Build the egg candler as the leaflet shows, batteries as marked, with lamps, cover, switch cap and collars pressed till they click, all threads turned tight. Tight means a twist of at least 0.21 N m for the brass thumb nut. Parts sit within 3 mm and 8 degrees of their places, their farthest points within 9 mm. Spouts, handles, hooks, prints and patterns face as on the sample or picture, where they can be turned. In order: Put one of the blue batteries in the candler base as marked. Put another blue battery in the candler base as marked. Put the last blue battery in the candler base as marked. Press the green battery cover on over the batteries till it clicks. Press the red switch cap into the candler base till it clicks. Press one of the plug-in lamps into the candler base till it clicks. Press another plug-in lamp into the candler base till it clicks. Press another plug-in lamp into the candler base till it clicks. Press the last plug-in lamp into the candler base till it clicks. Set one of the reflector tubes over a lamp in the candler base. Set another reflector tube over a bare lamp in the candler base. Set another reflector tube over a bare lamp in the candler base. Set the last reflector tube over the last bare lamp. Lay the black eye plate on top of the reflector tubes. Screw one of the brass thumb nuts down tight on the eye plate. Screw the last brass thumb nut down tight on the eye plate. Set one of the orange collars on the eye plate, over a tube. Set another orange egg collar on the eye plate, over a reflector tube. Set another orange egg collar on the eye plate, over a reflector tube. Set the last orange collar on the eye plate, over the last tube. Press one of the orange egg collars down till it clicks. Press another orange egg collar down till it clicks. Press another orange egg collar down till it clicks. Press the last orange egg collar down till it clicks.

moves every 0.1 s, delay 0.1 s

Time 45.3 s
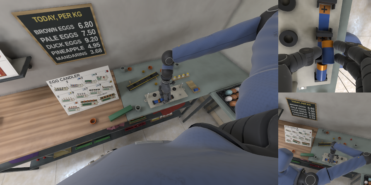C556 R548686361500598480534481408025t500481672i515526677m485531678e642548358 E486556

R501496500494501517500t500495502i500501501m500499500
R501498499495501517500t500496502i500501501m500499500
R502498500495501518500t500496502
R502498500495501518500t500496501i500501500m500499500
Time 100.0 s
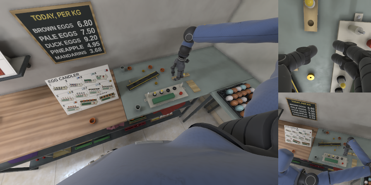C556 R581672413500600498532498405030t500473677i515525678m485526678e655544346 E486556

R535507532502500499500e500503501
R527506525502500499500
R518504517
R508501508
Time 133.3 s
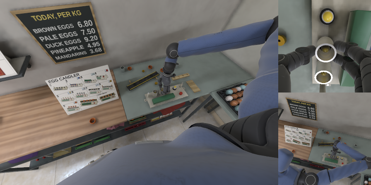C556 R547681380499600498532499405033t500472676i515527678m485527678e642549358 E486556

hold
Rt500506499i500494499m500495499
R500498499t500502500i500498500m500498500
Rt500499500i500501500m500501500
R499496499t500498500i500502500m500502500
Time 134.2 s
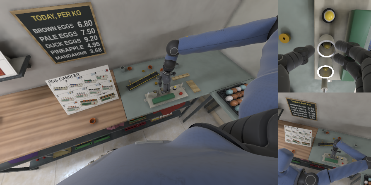C556 R544674382499600498529499404043t500467677i515532678m485532678e641546359 E486556

R462480528501511499500t500496500i500504500m500504500e466489525
R459488530501512500500e463494525
R457494532501513500500e462499525
R457498532501514500500e460503524
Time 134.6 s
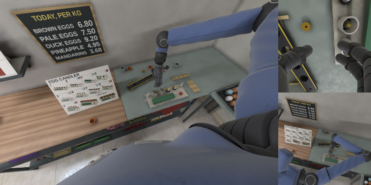C556 R530668393499600499515500401050t500463677i515536678m485535678e630542367 E486556

R457500532502514500500e458504523
R457502531502513501500e460507520
R456503531502513501500e458508519
R457503531502513501500e459508517
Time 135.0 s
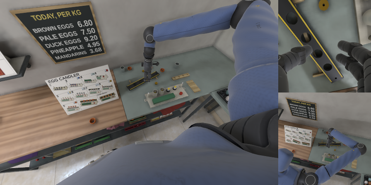C556 R510669408499600501492501400051t500463677i515536678m485536678e607544379 E486556

R457503532502513500500e457508517
R458503531502513500500e458509515
R456502532502513501500e456509513
R458504531502513501500e457511511
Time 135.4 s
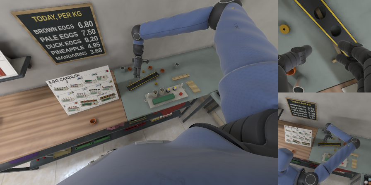C557 R492671422499600502473502404051t500463677i515536678m485536678e588547386 E486556

R457502532502513501500
R457503531502513501500
R456503532502513501500
R457503532502513501500
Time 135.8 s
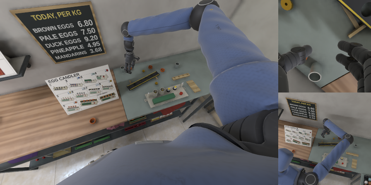C557 R476672434498600503457502410051t500463677i515536678m485536678e573550388 E486556

R459503530502513501500
R461503528502512500500
R469501522503509500500
R478500516502507501500
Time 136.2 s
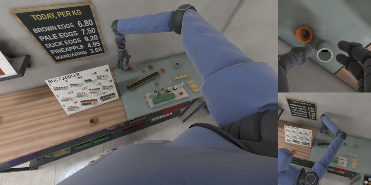C557 R458674448498600505440503420051t500463677i515536678m485536678e548555389 E486556

R490499508
hold
R500499498501500500500
hold
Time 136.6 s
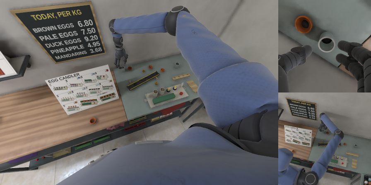C557 R456674451498600505438503422051t500463677i515536678m485536678e545556389 E486556

R499501498
R499508497e495504499
R500515496
R500518497
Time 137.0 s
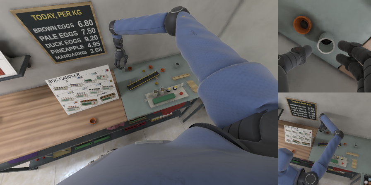C557 R456678450498600506438503422051t500463677i515536678m485536678e545557389 E486556

R500517498t500504500i500495500m500496500
R500510499t500505500m500495500
R500504499t500505500i500495500m500495500
Rt500505500i500495500m500495500
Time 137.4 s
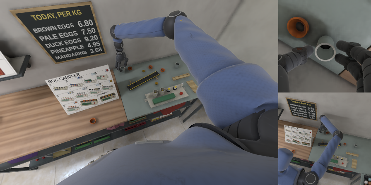C557 R456683450498600506438503422042t500467677i515532678m485532678e544560389 E486556

Rt500505500i500495500m500495500
Rt500502500i500498500m500498500
Rt500505499i500496499m500496499
Rt500508497i500493498m500494498
Rt500510497i500492498m500493498
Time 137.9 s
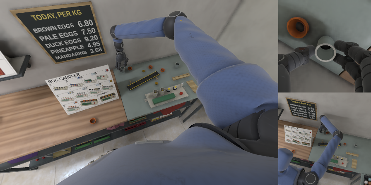C557 R456684450498600506438503422036t500470677i515529678m485528678e544561389 E486556

R500497498i500492498m500492498
R503488496
R508479493500498500500
R521474486500494500500
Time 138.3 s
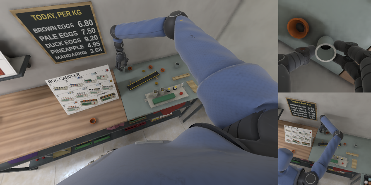C557 R457681449498600506438503422033t500472676i515527678m485527678e547558389 E486556

R535475477500490500500
R545479472500488500500
R548485469499487500500
R548490469499487499500e552488494
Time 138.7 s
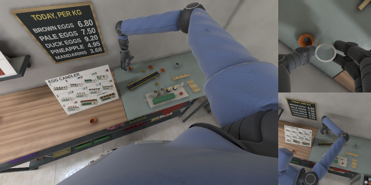C557 R472672440497600507450504414033t500472676i515527678m485527678e570551389 E486556

R548493469498487499500e550488492
R548494469498487499500
R549495469499487500500
R550496468499486500500
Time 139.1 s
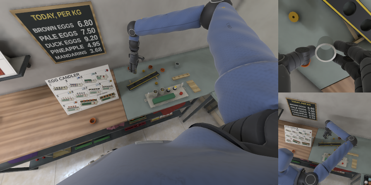C557 R492670428497600505467504406033t500472676i515527678m485527678e593547384 E486556

R550495468499486500500
R549495469499487499500
R548495469499487499500e546494479
R548495469499487499500e548494476
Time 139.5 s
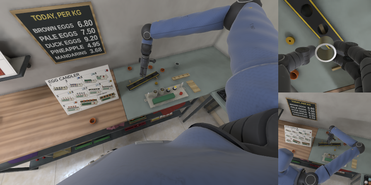C557 R510668417496600505484504401033t500472676i515527678m485527678e609545378 E486556

R548495469499487500500e548496473
R548495469499487500500e549499470
R548495469499487500500e547500468
R548496469499487500500e547501465
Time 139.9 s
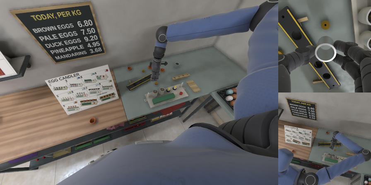C556 R531667404495600504503504400033t500472676i515527678m485527678e630542366 E486556

R548496469499487500500e547499462
R547497470499487500500
R545499471500488500500
R534502478500491499500
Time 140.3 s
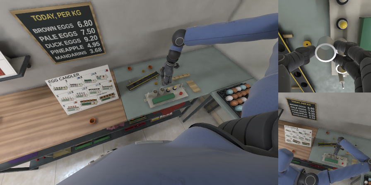C556 R554666390494600502525504403033t500472676i515527678m485527678e654543346 E486556

R523504485500494499500
R510503492499497499500
hold
hold
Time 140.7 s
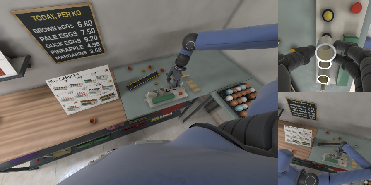C556 R562668385494600502532504405033t500472676i515527678m485527678e659544341 E486556

R499504499499500499500
R500511499
R500518500499500499500
R499520499500500499500
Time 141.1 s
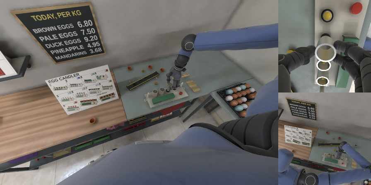C556 R563671385495600501532502405033t500472676i515527678m485527678e657546343 E486556

R499516499e496506504
R499511498e498503502
R499507499
R499506499
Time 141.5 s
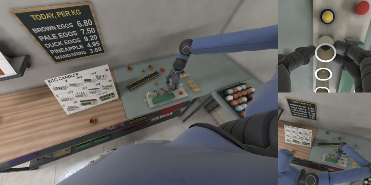C556 R563677385496600500532502405033t500472676i515527678m485527678e656547345 E486556

R500505499
R499503499
R499501499
hold
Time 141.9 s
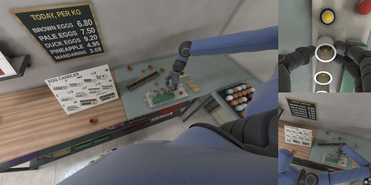C556 R563680385496600501532502405033t500472676i515527678m485527678e655548345 E486556

hold
R499499499t500504499i500496499m500497499
R499498499t500501500i500500501m500499500
Rt500498500i500502500m500502500
R500495499t500497500i500503500m500503500
R501487501t500496500i500504500m500504500
